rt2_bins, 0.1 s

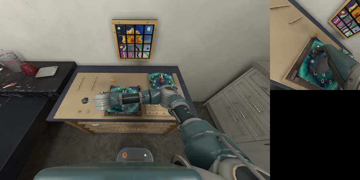R 430 163 878, 0 0 -100, 100 0 0, 29, tips 15 25 124, 24 68 125, 7 69 125, -10 41 61, -22 40 55. Base. Head 0 54. Camera 127 -1 1441, 59 0 -81, 0 -100 0

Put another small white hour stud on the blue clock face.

0 128 124 130 128 128 128 179 128 128 128 128 128 128 128 128 128 128 128 128 128 128 128 128 128 128 128 128
